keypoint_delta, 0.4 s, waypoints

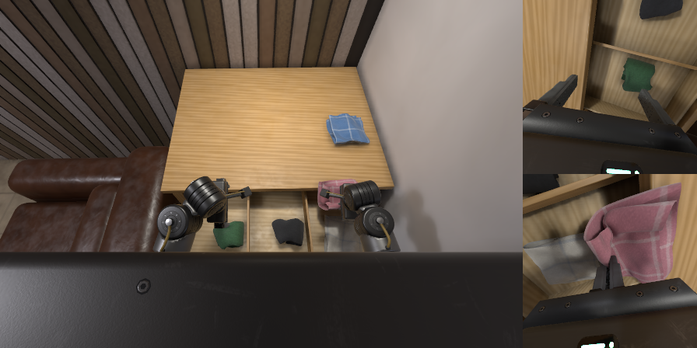R 286 772 281, 8 97 21, 4 -21 98, 3. L -113 686 254, 7 96 26, 2 26 -96, 110. Base. Head 0 62. Camera 1578, 0 88 47, 100 0 0

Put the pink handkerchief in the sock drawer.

R504533470497500497498503488 L500500500 B500500500
